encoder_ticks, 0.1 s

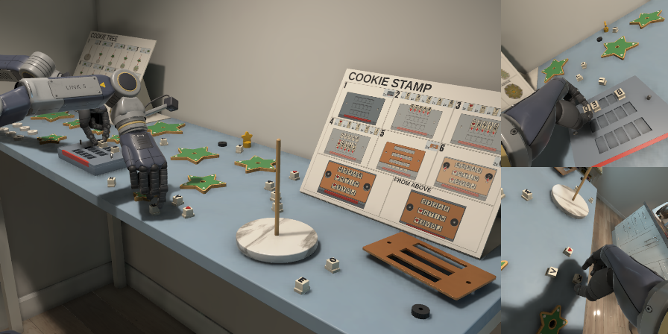R joints 41 41 -76 73 3 -94 102, 520 -306 36, 0 0 -100, 27 -96 0, 21, tips 15 22 125, 15 72 125, 6 43 74, -10 40 66, -21 39 60. L joints 81 22 -123 106 -15 -71 80, 423 114 45, 11 -20 -97, -90 -44 -1, 3, tips 16 -34 124, 16 -60 125, 6 -45 63, -10 -43 56, -22 -42 51. Torso joints 699. Base. Camera 418 -1335 473, 27 90 -34, 96 -29 0
2514,2510,1188,2880,2083,980,3207,21,15,22,125,15,72,125,6,43,74,-10,40,66,-21,39,60,2974,2298,649,3253,1878,1243,2962,3,16,-34,124,16,-60,125,6,-45,63,-10,-43,56,-22,-42,51,699,0,0,2048

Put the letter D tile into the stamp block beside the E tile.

2513,2508,1187,2874,2081,986,3209,19,15,25,125,15,70,125,6,43,73,-10,40,65,-21,39,60,2973,2298,649,3251,1879,1244,2962,0,18,-47,120,18,-46,121,6,-45,63,-10,-42,56,-21,-41,51,699,0,0,2048
